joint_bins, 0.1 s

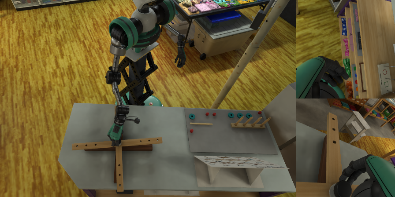R joints 5 23 34 92 -5 -79 37, 373 -619 957, 0 1 -100, 33 -94 -1, 28, tips 15 26 124, 24 68 125, 6 69 125, -10 40 61, -21 40 55. L joints -53 25 21 132 65 -56 62, 238 218 946, 12 -90 -41, -59 -40 70, 52, tips 15 -13 124, 21 -80 125, 4 -81 125, -12 -80 121, -27 -83 110. Torso joints 410. Base. Camera 763 -928 2077, -34 49 -80, 76 65 8

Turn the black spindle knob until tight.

145 125 125 112 102 112 162 34 128 128 128 128 128 128 128 128 128 128 128 128 128 128 128 128 128 128 128 128 128 128 139 128 128 128 128 128 128 128 128 128 128 128 128 128 128 128 128 128 128 128
